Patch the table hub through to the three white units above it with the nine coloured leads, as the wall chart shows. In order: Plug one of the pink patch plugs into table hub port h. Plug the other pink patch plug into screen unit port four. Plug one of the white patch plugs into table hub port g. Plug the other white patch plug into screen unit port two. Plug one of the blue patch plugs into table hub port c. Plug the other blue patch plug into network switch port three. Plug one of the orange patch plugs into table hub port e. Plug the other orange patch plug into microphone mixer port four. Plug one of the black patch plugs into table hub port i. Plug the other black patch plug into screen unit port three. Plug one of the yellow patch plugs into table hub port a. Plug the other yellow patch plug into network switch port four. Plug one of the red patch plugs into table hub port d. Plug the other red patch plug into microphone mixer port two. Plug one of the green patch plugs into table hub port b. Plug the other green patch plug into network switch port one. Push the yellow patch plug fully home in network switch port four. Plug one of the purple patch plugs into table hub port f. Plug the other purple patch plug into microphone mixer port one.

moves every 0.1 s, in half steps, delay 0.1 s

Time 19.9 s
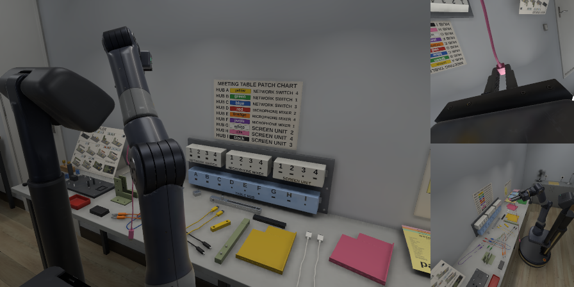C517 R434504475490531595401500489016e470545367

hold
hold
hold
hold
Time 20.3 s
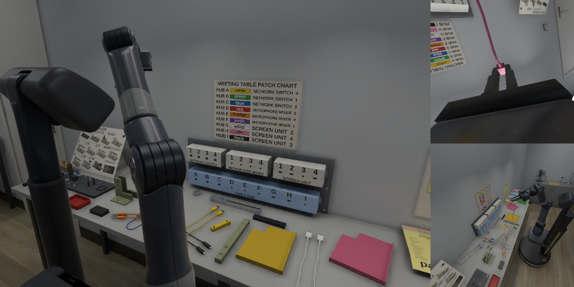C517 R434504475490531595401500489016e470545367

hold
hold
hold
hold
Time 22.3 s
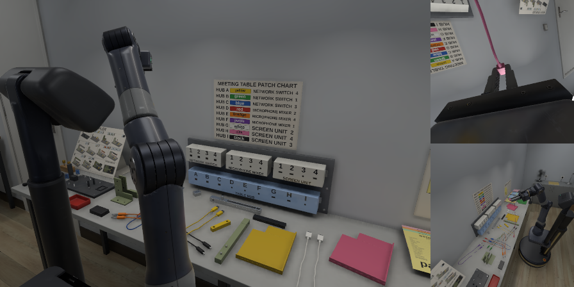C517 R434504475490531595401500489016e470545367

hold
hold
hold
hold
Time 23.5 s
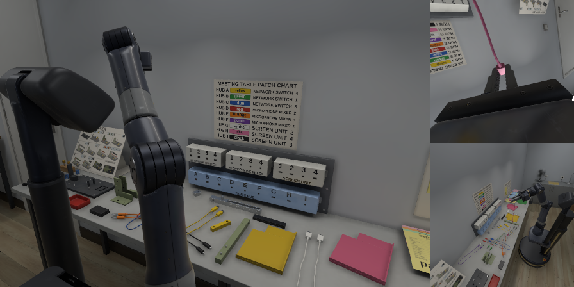C517 R434504475490531595401500489016e470545367

hold
hold
hold
hold
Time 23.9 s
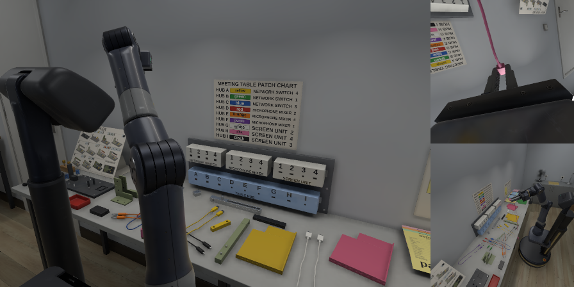C517 R434504475490531595401500489016e470545367

hold
hold
hold
hold
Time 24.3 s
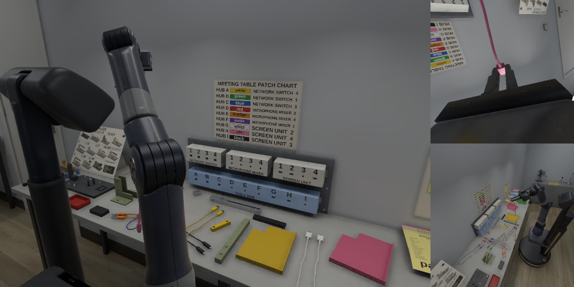C517 R434504475490531595401500489016e470545367

hold
hold
hold
hold
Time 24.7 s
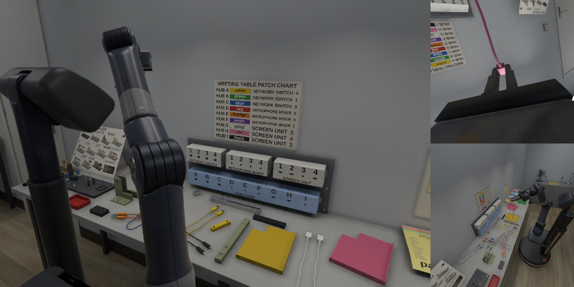C517 R434504475490531595401500489016e470545367

hold
hold
hold
hold
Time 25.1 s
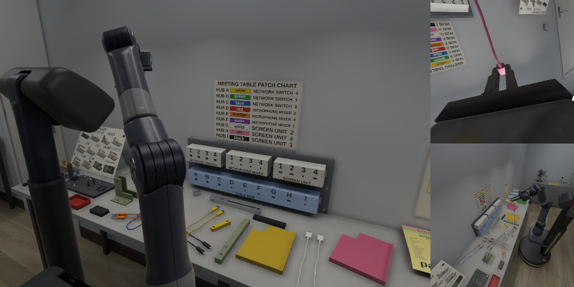C517 R434504475490531595401500489016e470545367

hold
hold
hold
hold
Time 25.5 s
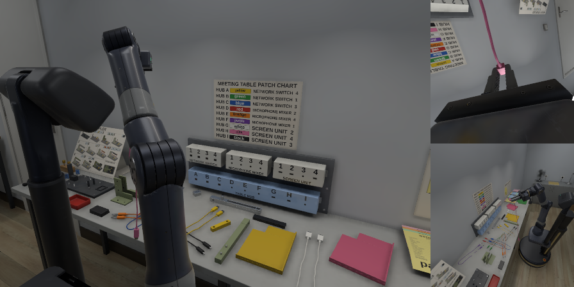C517 R434504475490531595401500489016e470545367

hold
hold
hold
hold
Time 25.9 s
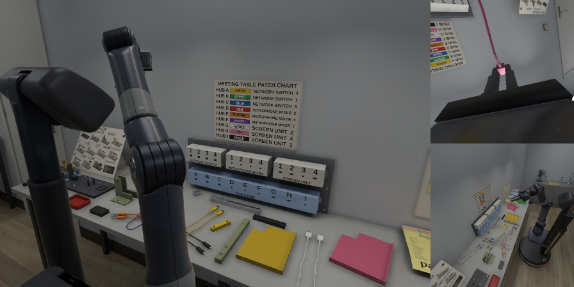C517 R434504475490531595401500489016e470545367

hold
hold
hold
hold
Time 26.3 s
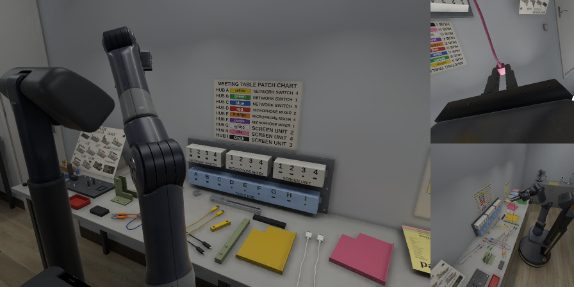C517 R434504475490531595401500489016e470545367

hold
hold
hold
hold
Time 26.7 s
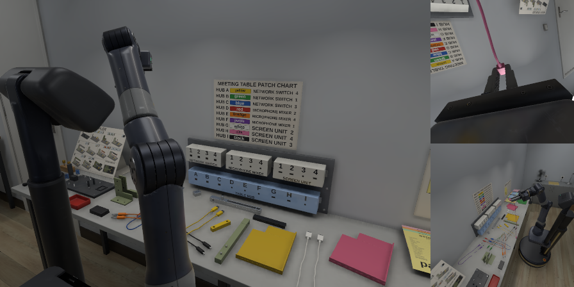C517 R434504475490531595401500489016e470545367

hold
hold
hold
hold
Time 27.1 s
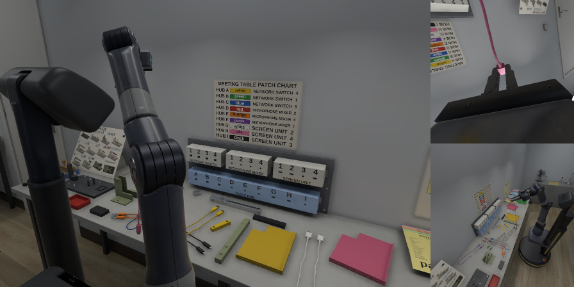C517 R434504475490531595401500489016e470545367

hold
hold
hold
hold
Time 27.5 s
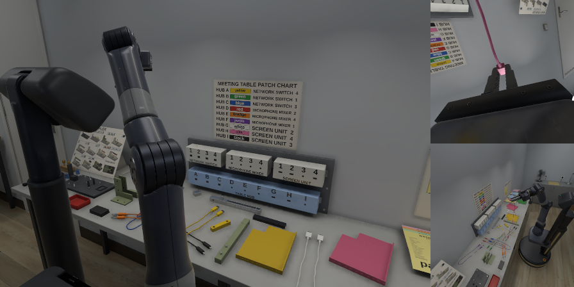C517 R434504475490531595401500489016e470545367

hold
hold
hold
hold
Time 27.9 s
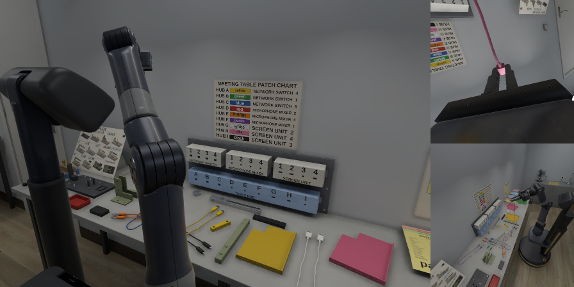C517 R434504475490531595401500489016e470545367

R505498504
R520492525510502501500
R535488549518504503500
R545484566524506501500
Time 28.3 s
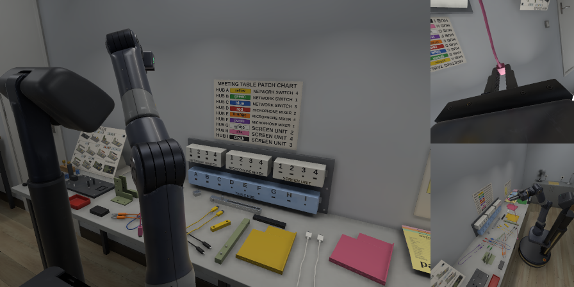C517 R437503481491524597400500491016e470545368

R551484574527508502500
R555486577527508502500
R553490575527508502500
R553494575524508501500
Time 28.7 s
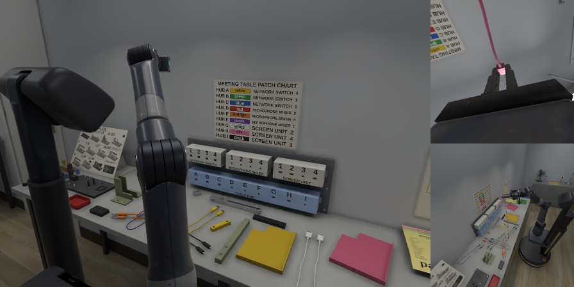C517 R447500495496508600400500496016e471546371

R553498575522508501500
R553502575522506501500
R552508573519506500500
R553514571516508499500
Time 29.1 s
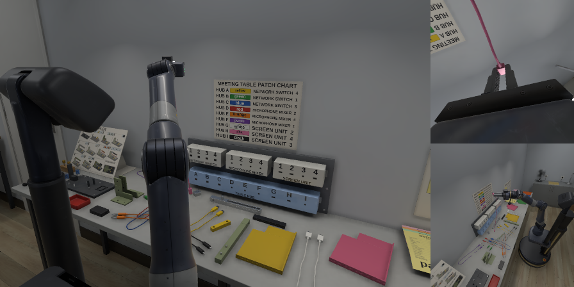C517 R459501512501491600400500501016e471548380

R554520568513508499500
R557530559507508500500
R564542547500510500500
R574562518487512501500
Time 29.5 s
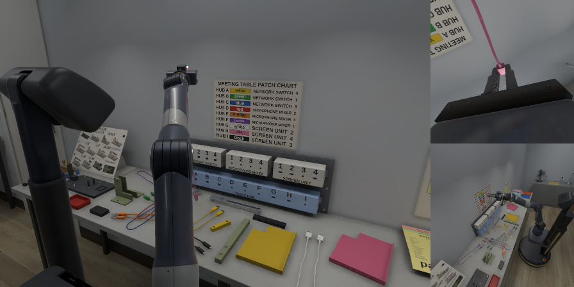C517 R473508528508485598400500508016e474552393

R584582491476512503500
R586586468470512505500
R585592462465514505500
R582594458464514506500
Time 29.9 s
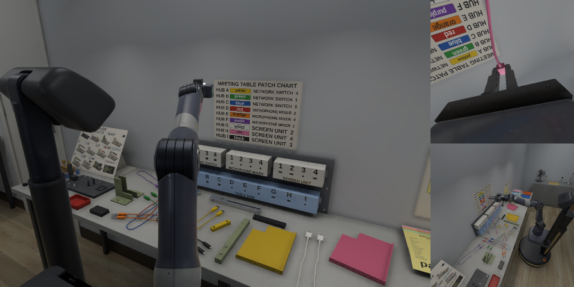C517 R489525525516502599401500516016e477550387

R584594457462512507500
R584594457465512508500
R581594457466512509500
R581594457468512508500
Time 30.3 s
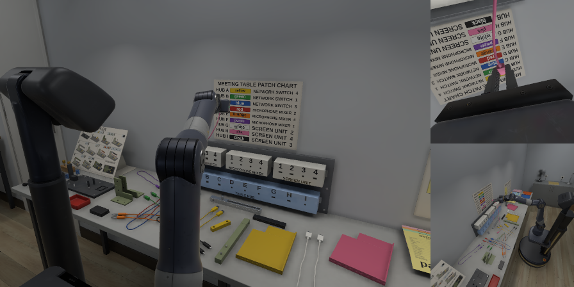C517 R506546516524529593403500525016e479547380

R581594457468512508500
R580596458469512510500
R577594457470512509500
R577594457473510510500
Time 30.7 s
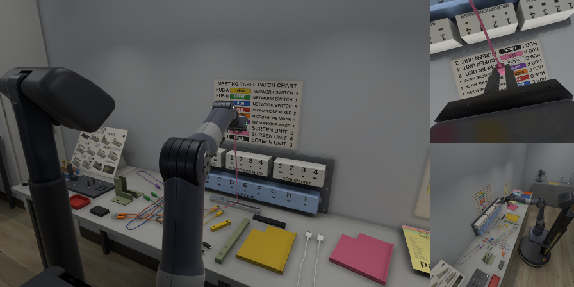C517 R524566506528551581406500533016e482547378

R577594457473510510500
R575594458473510510500
R574596459476510510500
R572596458476510510500
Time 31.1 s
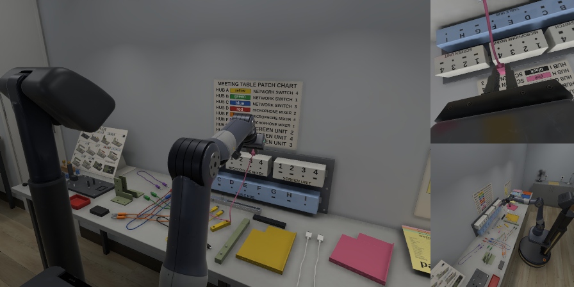C517 R542590496529570565409500540016e488549381

R571594459477508509500
R570598461479508508500
R566598466482508509500
R559598473485506507500
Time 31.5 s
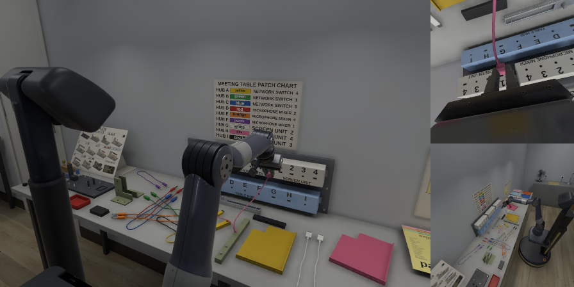C517 R555609488527580553411500545016e494551385

R551594480489504505500
R542596488
R536594497498502501500
R531580512
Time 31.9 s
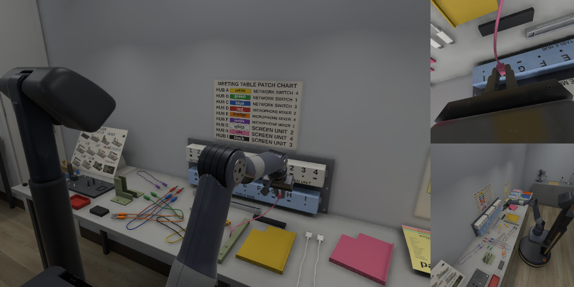C517 R567633485525585547412500548016e504557393

R530564526
R525542534
R523528533
R513512520
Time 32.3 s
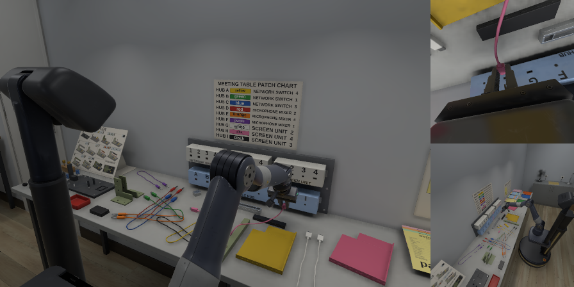C517 R573644492525585546412500548016e510564401

hold
hold
hold
hold
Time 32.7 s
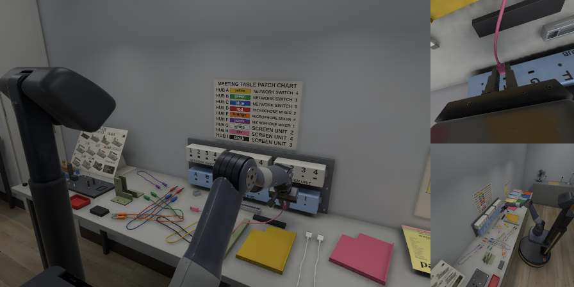C517 R573645493525585547412500548016e511564402

hold
R496496498
hold
hold
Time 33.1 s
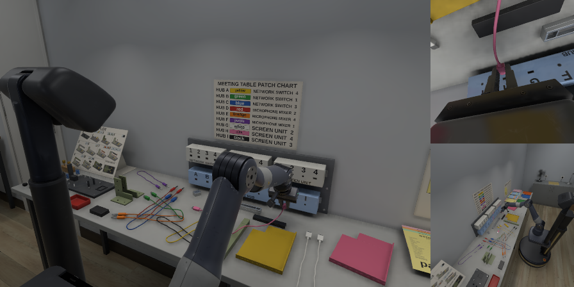C517 R573644493525585547412500548016e510564402

hold
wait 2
R506496506
R510494513502498499500
R513494513503498501500
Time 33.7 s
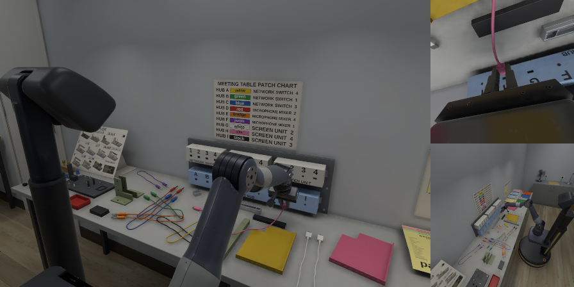C517 R574644494526585547412500548016e511565403

R513494513504500500500
R509498511
R505500509
R504502507
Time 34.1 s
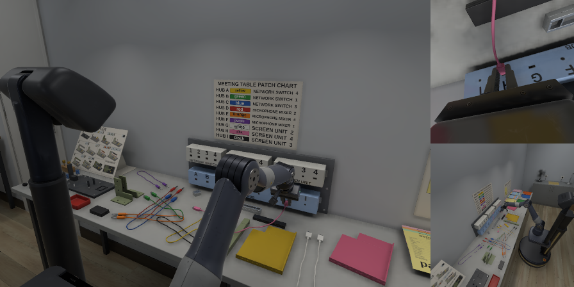C517 R576643496526584549412499548016e512567404

R506502506
R506500506
R504496507
R505496511
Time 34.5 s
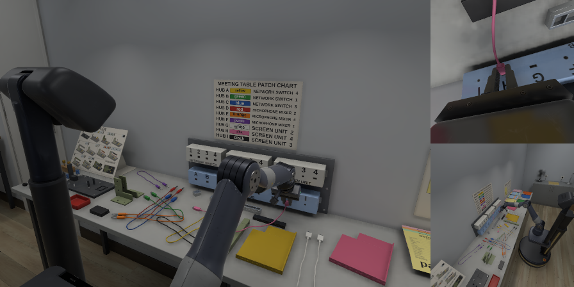C517 R577644498525584548412499547016e514569406

R508498516
R510498520
R512498523
hold
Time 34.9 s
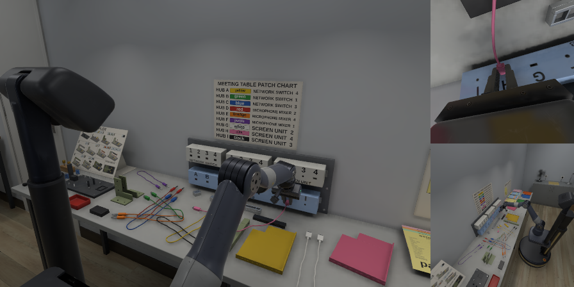C517 R578644500525585547412499547016e515571407

R508498516
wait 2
R504498507
R499498498
R498498497
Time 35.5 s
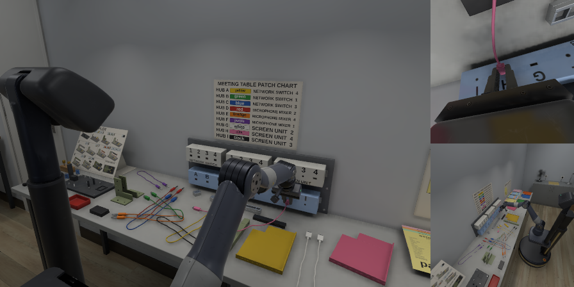C517 R578644500525584548412499548016e514570407

hold
hold
R500496500
R501496502500500500515
hold
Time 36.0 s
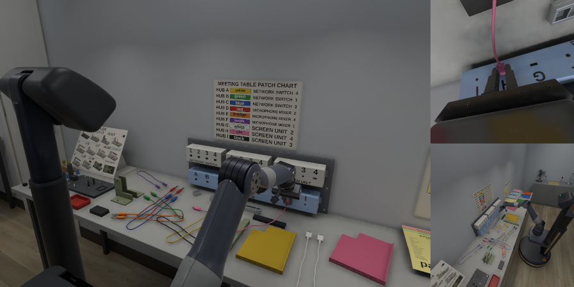C517 R578644500525584548412499547019e514570407

hold
R499500498
R497496495
R488476484500498500500
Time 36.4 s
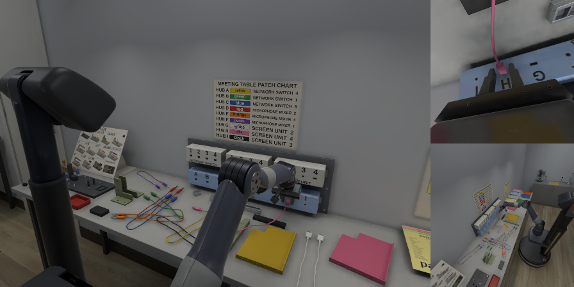C517 R578644500525584548412499547031e514570407

R474456474500494500500
R444458474500482500500
R412472479500470500500
R393482486500462500500
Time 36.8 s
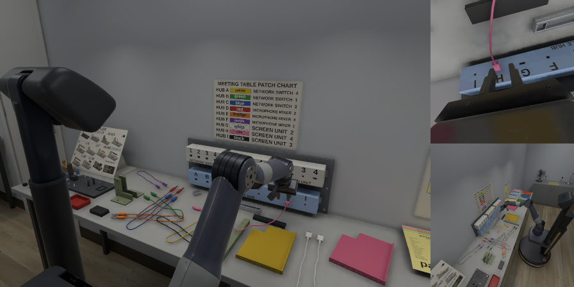C517 R566636495519584551407499536031e507561399

R388486490498458501500
R384488494497454499500
R382490500500452500500
R381492505498450501500
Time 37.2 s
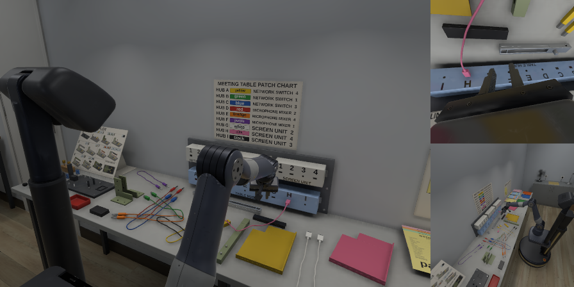C517 R544634494504584554400500507031e501557395

R384494510498450501500
R383498516500450500500
R384500518500450500500
R387502518498450501500
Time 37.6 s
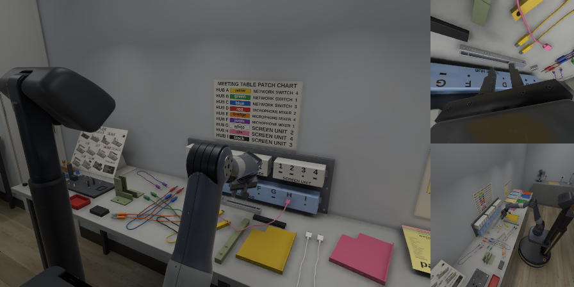C517 R515633498482584551406500466031e494555395

R389506522498450501500
R393512524500450500500
R399518523500452500500
R410526522500458500500
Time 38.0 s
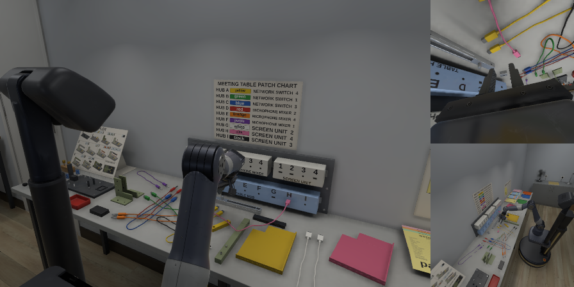C517 R494635503466585541423500437031e491557401

R418532523500462500500
R435534521500468500500
R452530518500476500500
R475516509501486502500
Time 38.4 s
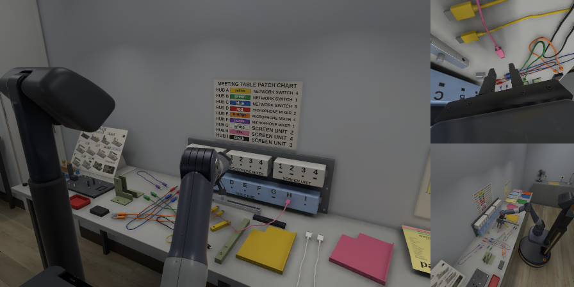C517 R477643508457585530444500417031e487565413

hold
hold
hold
hold
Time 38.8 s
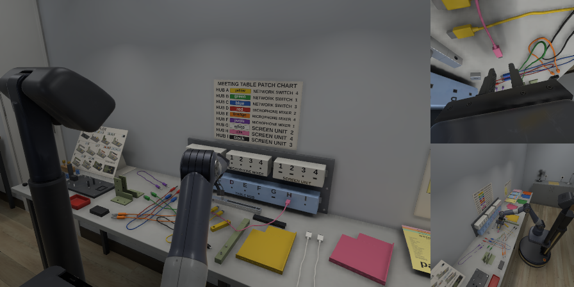C517 R476644509455585529446500416031e487565413

hold
R503500498
hold
R501498497
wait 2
R500522500499496498500
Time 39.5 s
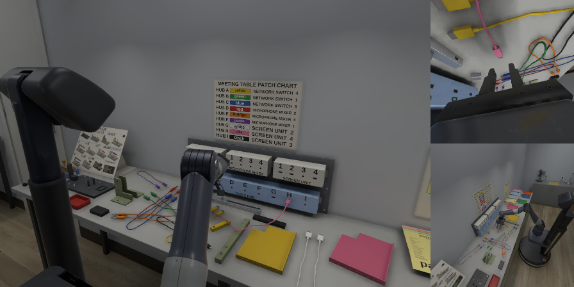C517 R476644509455585529446500416031e487565413

R499546503499490498500
R499554503500492500500
R500544500501496502500
R501532497500498500500
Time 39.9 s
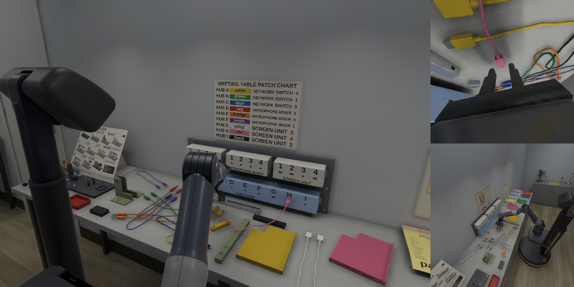C517 R476655509454585526450500413031e488569418

R502522499
R502510499
R501502497
hold
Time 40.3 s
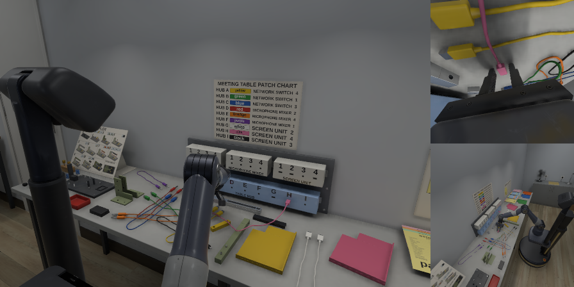C517 R476658509454585526450500413031e489571419

R501498497500500500470
hold
hold
hold
hold
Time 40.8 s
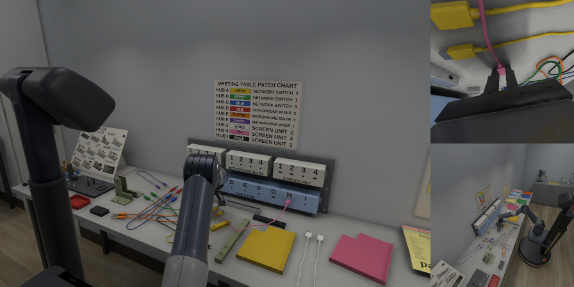C517 R476658509454585526450500413017e489571419

hold
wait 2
R504468495
R509436495500504500500
R511414495502510499500
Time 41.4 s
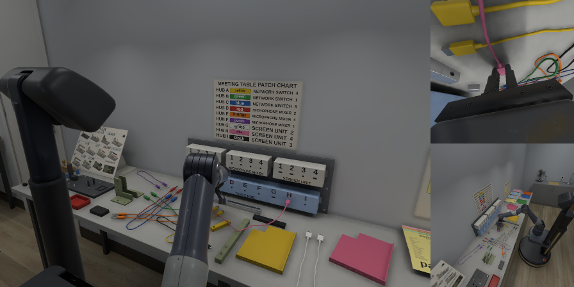C517 R477651509455585527449500414016e488568417

R513404494500512500500
R516390495501520502500
R518380498501528502500
R519374500500532500500
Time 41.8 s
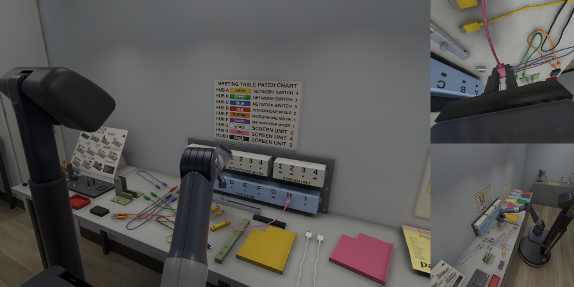C517 R480628509459585534437500423016e487561408

R522374501500532500500
R524372497500534500500
R528376492500534500500
R541382479500536500500
